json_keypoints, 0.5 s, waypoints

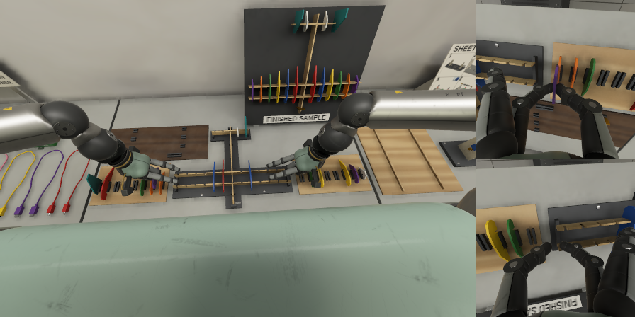R 352 -226 73, 1 14 -99, 0 99 14, 12, tips 0 -15 145, 23 99 132, 0 14 146, -23 97 134. L 357 281 85, 0 -13 -99, 0 99 -13, 0, tips 0 7 144, 23 -87 141, 0 -8 146, -23 -85 142. Base. Camera 116 -3 682, 45 -3 -89, -6 -100 0
{"right": {"points": [351.4, -242.6, 192.0, 352.0, -241.2, 71.0, 352.0, -210.0, 75.5], "thumb": [0.0, -15.2, 144.6], "index": [23.0, 99.3, 132.1], "middle": [0.0, 14.0, 146.5], "ring": [-23.0, 97.5, 133.6]}, "left": {"points": [356.4, 297.1, 204.2, 356.7, 290.8, 84.0, 356.7, 271.0, 86.6], "thumb": [0.0, 7.1, 143.8], "index": [23.0, -87.4, 141.1], "middle": [0.0, -8.0, 145.8], "ring": [-23.0, -85.3, 141.9]}, "base": [0.0, 0.0, 0.000]}

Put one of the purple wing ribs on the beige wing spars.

{"right": {"points": [352.0, -348.8, 179.9, 352.5, -348.1, 58.9, 352.4, -316.4, 63.3], "thumb": [0.0, -15.4, 144.6], "index": [23.0, 103.5, 127.9], "middle": [0.0, 14.6, 146.5], "ring": [-23.0, 99.5, 131.6]}, "left": {"points": [356.6, 224.6, 196.1, 356.9, 217.9, 75.8, 356.8, 197.7, 78.7], "thumb": [0.0, -11.9, 133.7], "index": [23.0, -89.4, 140.1], "middle": [0.0, 21.6, 127.2], "ring": [-23.0, -77.9, 145.2]}, "base": [0.0, -0.1, 0.000]}
